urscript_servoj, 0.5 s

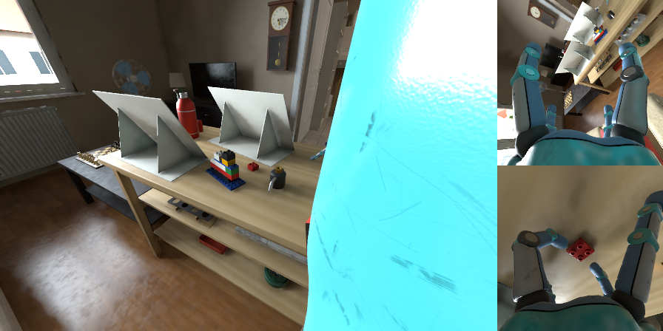R joints -38 64 19 78 76 -68 -120, 108 -727 14, -1 0 -100, 5 100 0, 47, tips 0 -31 111, 95 0 110, 0 30 111, -92 0 112. L joints 26 48 17 101 -60 92 -150, 421 310 407, 13 -96 -26, -96 -7 -26, 126, tips 0 73 123, 73 0 123, 0 -73 123, -73 0 123. Torso joints 481. Base. Head -60 30. Camera 122 -78 339, 44 -75 -50, -86 -51 0
servoj([-0.6705, 1.1221, 0.3318, 1.3583, 1.3333, -1.1797, -2.0989]) # right
rq_move(160) # right
set_thumb([0.000, -0.031, 0.111]) # right
set_index([0.095, 0.000, 0.110]) # right
set_middle([0.000, 0.030, 0.111]) # right
set_ring([-0.092, 0.000, 0.112]) # right
servoj([0.4574, 0.8414, 0.3045, 1.7550, -1.0436, 1.6034, -2.6163]) # left
rq_move(0) # left
set_thumb([0.000, 0.073, 0.123]) # left
set_index([0.073, 0.000, 0.123]) # left
set_middle([0.000, -0.073, 0.123]) # left
set_ring([-0.073, 0.000, 0.123]) # left
set_torso([0.481])
set_base([0.000, 0.000, 0.0000])
set_head([-1.0412, 0.5280])

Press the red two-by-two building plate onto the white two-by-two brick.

servoj([-0.6286, 1.1028, 0.2927, 1.3187, 1.3142, -1.1612, -2.1137]) # right
rq_move(159) # right
set_index([0.097, 0.000, 0.108]) # right
set_ring([-0.096, 0.000, 0.108]) # right
servoj([0.4583, 0.8411, 0.3035, 1.7553, -1.0443, 1.6028, -2.6157]) # left
set_head([-1.0395, 0.5276])
